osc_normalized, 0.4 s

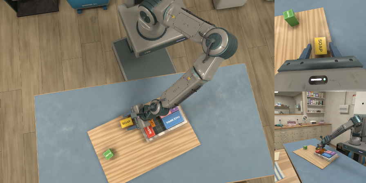R 488 -300 42, -1 -70 -72, -100 2 0, 59. Base. Camera 564 -270 1105, -19 7 -98, 36 93 -1

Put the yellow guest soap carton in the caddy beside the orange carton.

[0.001, 0.000, 0.000, 0.005, 0.013, -0.014, 0.36, 0.000, 0.000, 0.000]
